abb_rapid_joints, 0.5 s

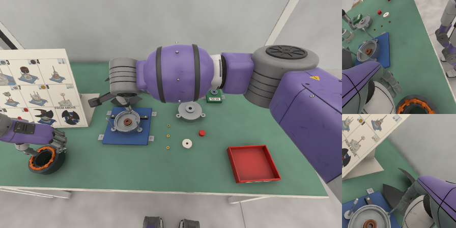R joints 93 1 -95 94 43 -69 69, 425 187 132, 0 0 -100, 84 54 0, 25, tips 15 19 125, 15 75 125, 6 43 74, -10 40 66. L joints 112 105 -120 116 95 -57 -60, 255 420 83, -10 27 -96, -40 87 29, 47, tips 15 -16 124, 21 -78 125, 4 -78 125, -13 -78 122. Torso joints 503. Base. Head 4 55. Camera 115 5 537, 57 4 -82, 8 -100 0
T_ROB_R: MoveAbsJ [93.3,1.1,-95.4,94.2,43.0,-69.4,69.0], vmax, fine, tool0;
T_ROB_R: g_MoveTo 24.9;
T_ROB_R: Set_thumb [15.1,19.1,124.7];
T_ROB_R: Set_index [15.3,74.5,125.3];
T_ROB_R: Set_middle [6.1,43.4,74.4];
T_ROB_R: Set_ring [-9.9,40.2,66.1];
T_ROB_L: MoveAbsJ [112.0,105.0,-119.8,116.2,95.4,-57.4,-60.4], vmax, fine, tool0;
T_ROB_L: g_MoveTo 46.7;
T_ROB_L: Set_thumb [14.8,-16.0,124.4];
T_ROB_L: Set_index [20.8,-77.8,125.3];
T_ROB_L: Set_middle [3.8,-77.6,125.4];
T_ROB_L: Set_ring [-12.7,-78.4,121.6];
Set_torso [503.3];
Set_base [0.0,0.0,0.0];
Set_head [4.3,55.1];

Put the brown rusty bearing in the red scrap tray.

T_ROB_R: g_MoveTo 25.2;
T_ROB_R: Set_thumb [15.3,18.5,124.4];
T_ROB_R: Set_index [15.2,74.7,125.3];
T_ROB_R: Set_middle [6.0,43.5,75.1];
T_ROB_R: Set_ring [-10.2,40.2,66.5];
T_ROB_L: MoveAbsJ [108.4,100.3,-126.2,113.1,95.1,-46.7,-61.5], vmax, fine, tool0;
T_ROB_L: g_MoveTo 47.3;
T_ROB_L: Set_thumb [15.0,-16.0,124.5];
T_ROB_L: Set_index [20.7,-77.9,125.2];
T_ROB_L: Set_middle [3.8,-77.7,125.3];
T_ROB_L: Set_ring [-12.6,-78.5,121.6];
Set_base [0.0,-0.1,0.0];
